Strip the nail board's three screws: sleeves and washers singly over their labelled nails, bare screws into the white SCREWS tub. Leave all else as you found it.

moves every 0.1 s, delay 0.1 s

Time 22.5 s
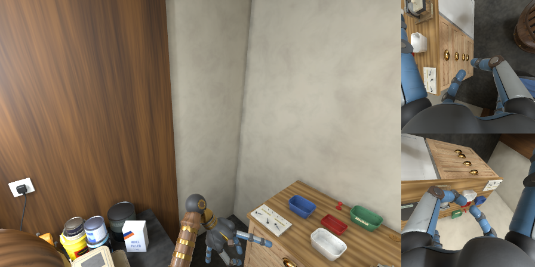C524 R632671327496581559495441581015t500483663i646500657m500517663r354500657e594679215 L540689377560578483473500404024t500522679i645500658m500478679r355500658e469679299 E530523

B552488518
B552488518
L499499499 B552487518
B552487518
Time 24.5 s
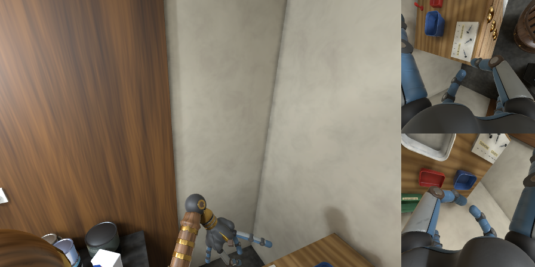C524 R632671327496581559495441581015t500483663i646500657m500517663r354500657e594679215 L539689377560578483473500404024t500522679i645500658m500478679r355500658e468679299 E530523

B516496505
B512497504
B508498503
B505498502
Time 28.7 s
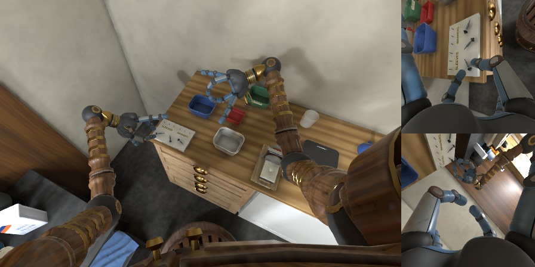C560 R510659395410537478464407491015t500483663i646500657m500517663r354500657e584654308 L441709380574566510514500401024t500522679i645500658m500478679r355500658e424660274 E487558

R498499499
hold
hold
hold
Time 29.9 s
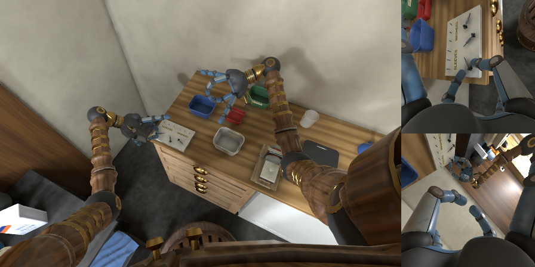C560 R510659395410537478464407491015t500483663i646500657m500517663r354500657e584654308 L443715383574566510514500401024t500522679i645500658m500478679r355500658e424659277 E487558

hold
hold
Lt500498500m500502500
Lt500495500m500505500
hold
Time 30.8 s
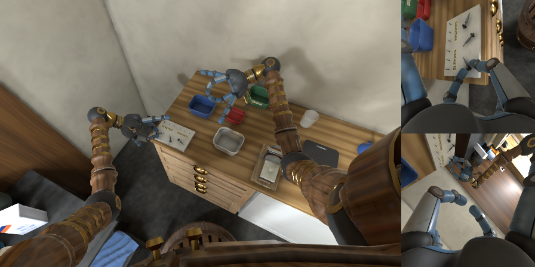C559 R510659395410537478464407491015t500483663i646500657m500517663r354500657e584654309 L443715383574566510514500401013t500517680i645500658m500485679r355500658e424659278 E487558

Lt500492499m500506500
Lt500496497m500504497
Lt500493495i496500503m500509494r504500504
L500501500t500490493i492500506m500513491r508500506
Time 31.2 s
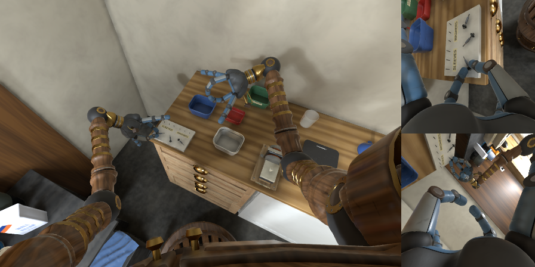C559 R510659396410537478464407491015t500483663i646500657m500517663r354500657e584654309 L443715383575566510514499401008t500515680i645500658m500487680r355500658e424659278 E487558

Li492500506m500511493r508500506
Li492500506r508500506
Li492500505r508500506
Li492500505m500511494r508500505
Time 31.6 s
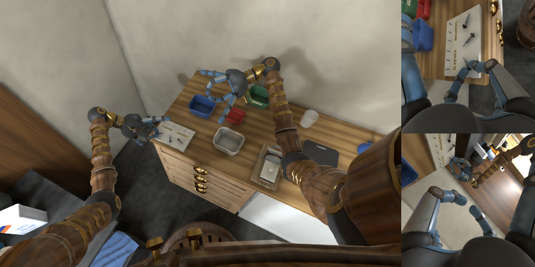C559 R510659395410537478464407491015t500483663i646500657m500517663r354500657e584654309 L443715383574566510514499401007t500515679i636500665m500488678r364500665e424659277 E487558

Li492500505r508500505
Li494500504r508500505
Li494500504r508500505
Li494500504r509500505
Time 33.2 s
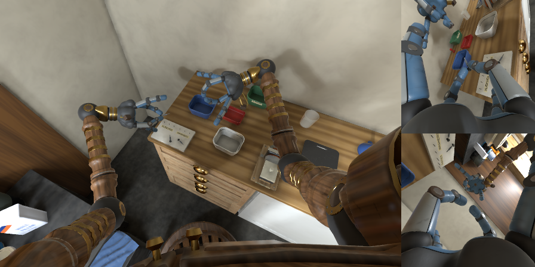C560 R503662394410537478464407491015t500483663i646500657m500517663r354500657e582655308 L457678385593530521522501402007t500514679i619500675m500487679r381500675e428661273 E487558

R472511492 L534488501502498488500
R483506495 L518493500502499493500m500512493
L506498499501500497500
Lt500492496i499500500m500511494r501500500
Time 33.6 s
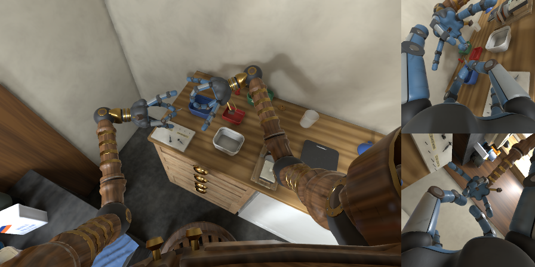C559 R493666391410537478464407491015t500483663i646500657m500517663r354500657e578657306 L470673386596517523523500403007t500514679i617500677m500487679r384500677e432663269 E487558

Lt500495498i501500500m500507497r499500499
Lt500496498i505500497m500506497r494500497
Li508500496r492500496
R500499498 Li508500496r492500496
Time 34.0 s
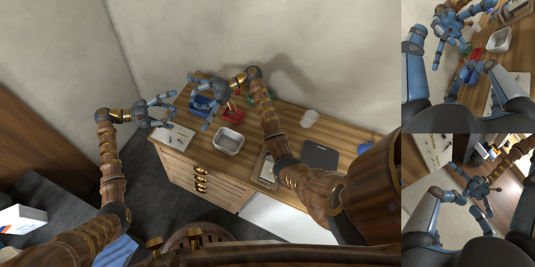C560 R493666391410537478464407491015t500483663i646500657m500517663r354500657e578657305 L470673386596517523523500403008t500514680i619500675m500487679r381500675e432663269 E487558

Li506500497r494500497
R500499499
R500499499 Li503500498r497500498
hold
hold
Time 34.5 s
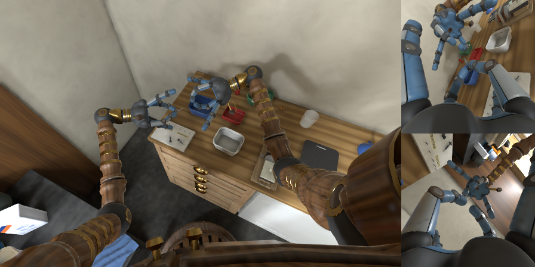C560 R493666391410537478464407491015t500483663i646500657m500517663r354500657e578657305 L470673386596516523523500403008t500514680i627500671m500487679r373500671e433663269 E487558

R494501497500500499500 Lt500494496i499500501m500509495r501500501
R489503496500499499500 Li496500502r504500502
R484505495 Li494500503r506500503
R482507494500499499500 Lt500494497i494500503r506500503
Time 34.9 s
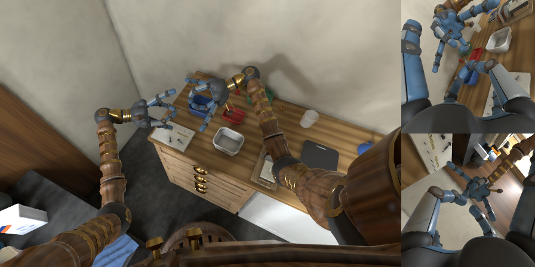C559 R490668391410538477463407491015t500483663i646500657m500517663r354500657e577657306 L470673386596517523523500403007t500514679i625500672m500487679r375500672e432663269 E487558

R482507493
R485505495
R486504495 Li498500501m500509495r502500501
R486505495
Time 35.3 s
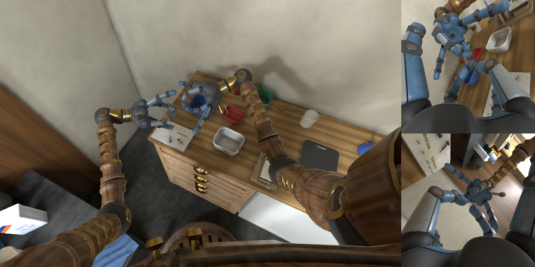C560 R483671389411539476462408491015t500483663i646500657m500517663r354500657e574657305 L470673386596516523523500403007t500514679i621500674m500487679r379500674e433663269 E487558

R486505495
R487504495
R489503495
R492502496
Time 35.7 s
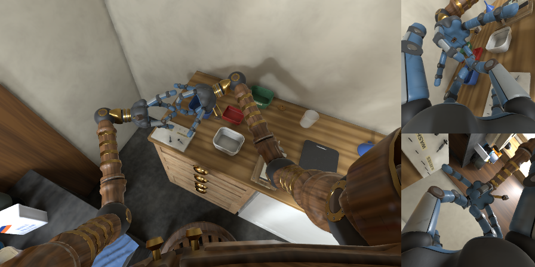C559 R477673387411539476462408491015t500483663i646500657m500517663r354500657e572658305 L470673386596516523523500403007t500514679i620500675m500487679r380500675e433663269 E487558

hold
R500500499
hold
R500499499
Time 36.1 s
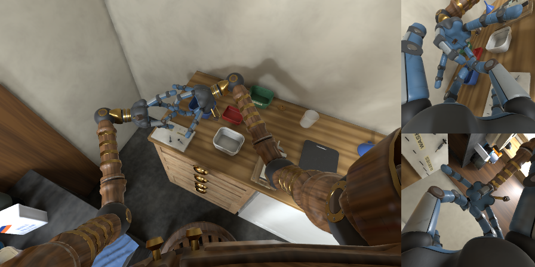C559 R475674387411539477462408491015t500483663i646500657m500517663r354500657e571658304 L470673386596516523523500403007t500514679i620500675m500487679r380500675e433663269 E487558

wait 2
Rt500505500m500495500
hold
Rt500505500m500495500
Rt500505500m500495500
Rt500505500m500495500
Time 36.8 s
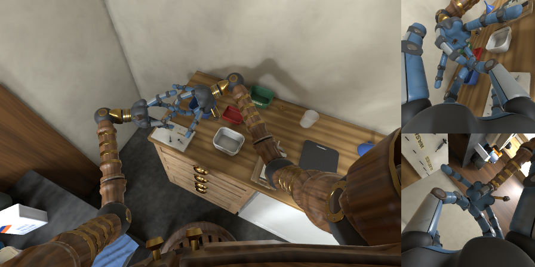C559 R475674387411539477462408491005t500488663i646500657m500513663r354500657e571658304 L470673386596516523523500403007t500514679i620500675m500487679r380500675e433663269 E487558

Rt500501499m500498499
Rt500502497i496500503m500495495r504500503
Rt500504495i493500506m500493493r507500506
Ri492500506r508500506
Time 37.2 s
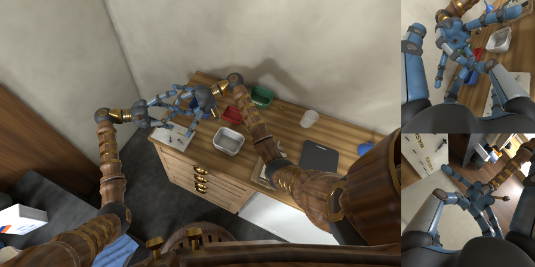C559 R475674387411539477462408491002t500489663i645500658m500511663r355500658e571658304 L470673386596516523523500403007t500514679i620500675m500487679r380500675e433663269 E487558

Rt500505497i492500506r508500506
Ri492500506r508500506
Ri492500505m500493496r508500505
Ri492500505r508500505
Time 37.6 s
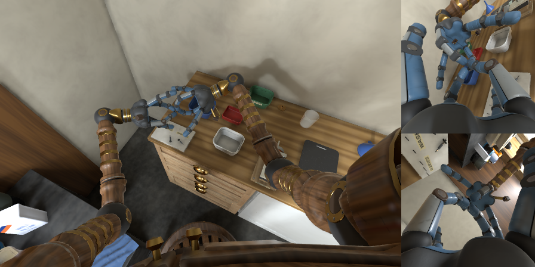C559 R475674387411539477462408491001t500490663i635500666m500511662r365500666e571658304 L470673386596516523523500403007t500514679i620500675m500487679r380500675e433663269 E487558

Ri492500505r508500505 Lt500497499m500505498
Ri492500504r508500504 Lt500501500m500501500
Ri492500504r508500504 Lm500499500
Ri493500504r507500504 Lt500501499m500498499
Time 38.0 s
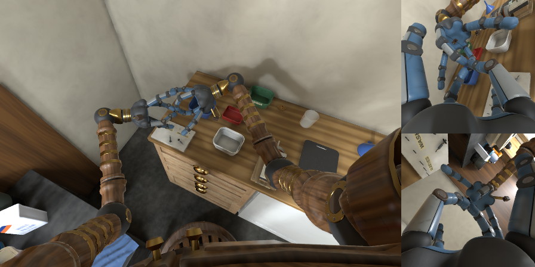C559 R475674387411539477462408491001t500490663i625500672m500511663r375500672e571658304 L470673386596516523523500403009t500515680i620500675m500487679r380500675e433663269 E487558

Lt500502499m500498499
Ri496500503r505500503 Lt500503500m500497500
Lt500502500i502500499r498500499
Li513500492r487500493
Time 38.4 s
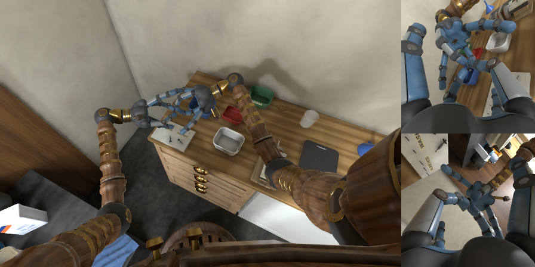C559 R475674387411539477462408491001t500490663i618500676m500511663r382500676e571658304 L470673386596516523523500403014t500518679i620500675m500485678r380500675e433663269 E487558

L500500499t500499500i517500490m500499500r481500488
L500501499i516500490r481500487
L501502499i512500492r488500491
L501502499i509500493r492500494
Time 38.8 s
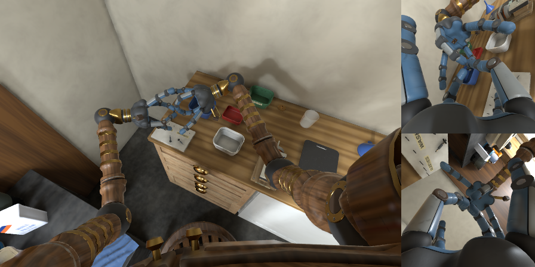C559 R475674387411539477462408491001t500490663i617500677m500511663r384500677e571658304 L470674386596516523523500403015t500518679i636500666m500483679r363500664e433663269 E487558

L501501499i506500495r495500496
hold
Li503500497
hold
Li503500497
Lt500495500i503500497m500505500
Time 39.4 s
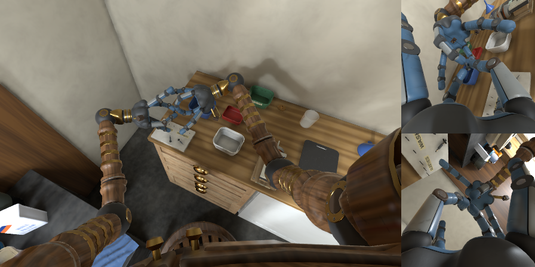C559 R475674387411539477462408491001t500490663i617500677m500511663r384500677e571658304 L471675386596516523523500403015t500518679i643500660m500483679r354500658e433663269 E487558

Li503500497
Lt500494500m500505500
Lt500497498m500504498
Lt500493495i501500499m500511493r504500504
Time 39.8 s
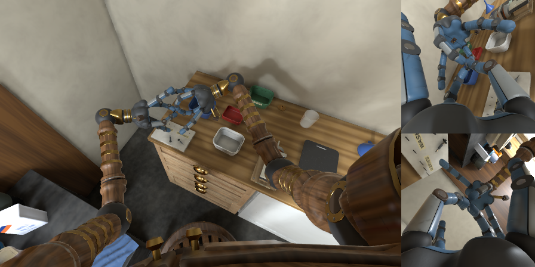C559 R475674387411539477462408491001t500490663i617500677m500511663r384500677e571658304 L471675386596516523523500403009t500514680i642500661m500485680r354500658e433663269 E487558

Lt500489492i497500502m500518488r508500506
Lt500487492i493500505m500519488r508500506
Li493500505r508500506
Li496500503r508500506
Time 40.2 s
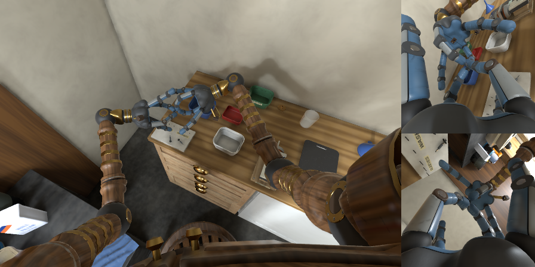C559 R475674387411539477462408491001t500490663i617500677m500511663r384500677e571658304 L471675386596516523523500403006t500513678i633500668m500487678r362500664e433663269 E487558

Li499500500r508500505
Li501500499r508500505
R499499498 Lr508500505
R498500498 Li503500498r508500505
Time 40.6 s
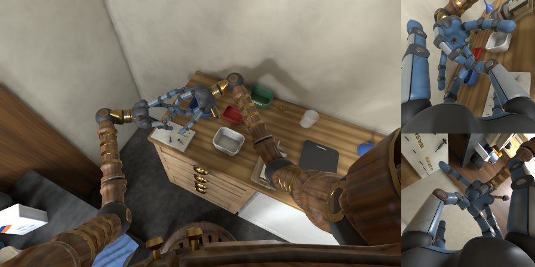C559 R475674387411539477462408491001t500490663i617500677m500511663r384500677e571658304 L471675386596516523523500403006t500513678i625500673m500487678r372500670e433663269 E487558

R497501498 Lr509500505
R496501497
R495501497
R495501497 L501499499r504500501
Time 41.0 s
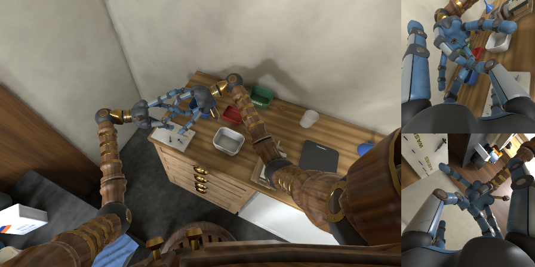C559 R474674387411539477462408491001t500490663i617500677m500510663r384500677e571658304 L470675386596517523523500403006t500513678i625500674m500487678r381500676e433663269 E487558

R497501498
R499500498
hold
hold
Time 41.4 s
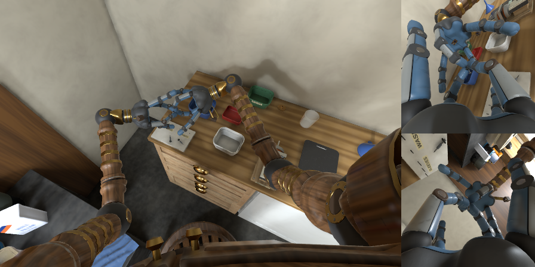C559 R473675386411539477462408491001t500490663i617500677m500511663r384500677e570659304 L471675386596517523523500403006t500513678i625500673m500487678r385500677e433663269 E487558

R501498499
R503498500
R505497500
R507496500
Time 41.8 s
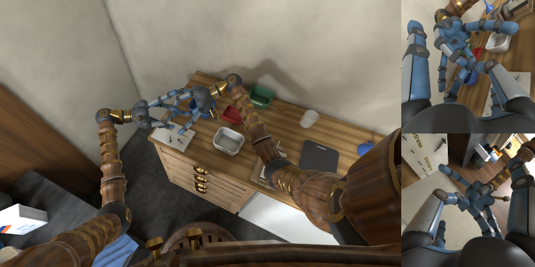C559 R474674387411539477462408491001t500490663i617500677m500511663r384500677e571658304 L471675386596516523523500403006t500513678i625500673m500487678r385500677e433663269 E487558

R508496501
R509495501
R511494502
R513493503 L499500498
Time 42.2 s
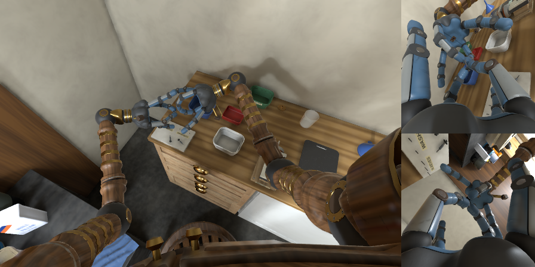C559 R478673387411539477462408491001t500490663i617500677m500511663r384500677e572658304 L471675386596516523523500403006t500513678i625500673m500487678r385500677e433663269 E487558

R517492504 L495499499500499500500
R519492505499502498500 L488499501500498500500
R510497506498506492500e508498503 L471499504500496500500
R497505506496511486500 L455499507500494500500
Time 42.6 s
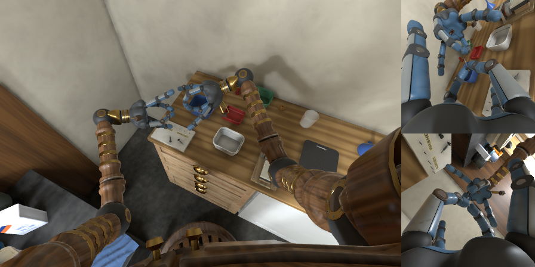C560 R485670390411541479459409493001t500490663i617500677m500511663r384500677e574658305 L467675387595517525525500403006t500513678i625500673m500487678r385500677e432663269 E487558

R485512505494515481500 L445499508500492500500
R476516504494517478500 L441499509500491500500
R473517504494518477500 L441499509500492500500
R474517505494518477500 L443499510500492500500
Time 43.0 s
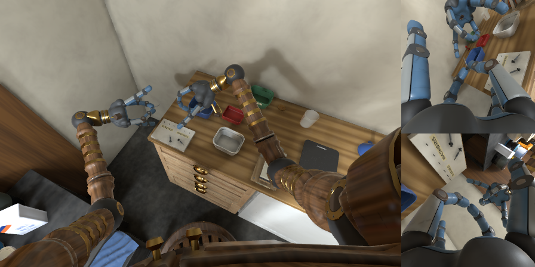C559 R479677393424564493435425514001t500490663i617500677m500511663r384500677e573658305 L442675391592516537537500407006t500513678i625500673m500487678r385500677e427661272 E487558

R474518506494519477500 L445499510500492501500
R474518505494519477500 L452499508500493501500
R474518505494518477500 L469499504500495500500
R473518505494518477500 L486499501500497501500
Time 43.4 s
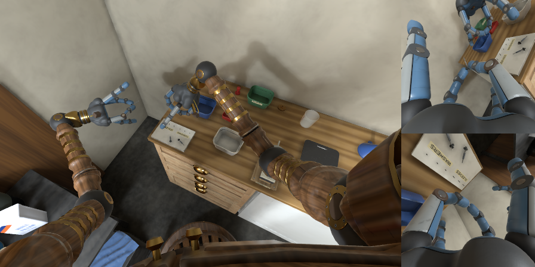C560 R468686397450587503422454541001t500490663i617500677m500511663r384500677e567654313 L419674396587516546547500412006t500513678i625500673m500487678r385500677e419657277 E487558

R474518506494518476500 L496499500500498501500m499517490
R475518506494518477500
R476520505495516479500
R479522504496514482500
